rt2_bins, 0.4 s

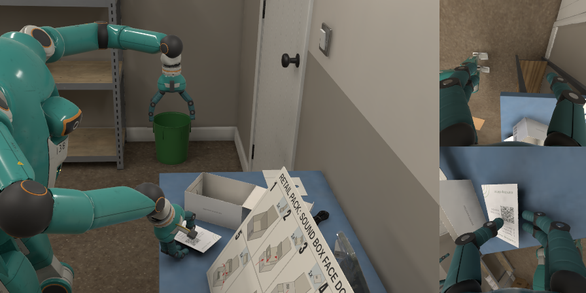R 464 -218 28, 37 46 -81, -52 -63 -58, 31, tips 0 -24 145, 12 24 147, -12 24 147. L 436 331 121, 0 -1 -100, 100 2 0, 118, tips 0 68 146, 12 -67 147, -12 -67 147. Base. Camera 420 -1280 834, 10 88 -46, 100 -9 4

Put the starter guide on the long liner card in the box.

0 131 131 129 128 128 128 217 128 134 128 128 120 127 128 122 128 128 128 128 128 128 128 16 128 128 128 128 128 128 128 128 128 128 128 128
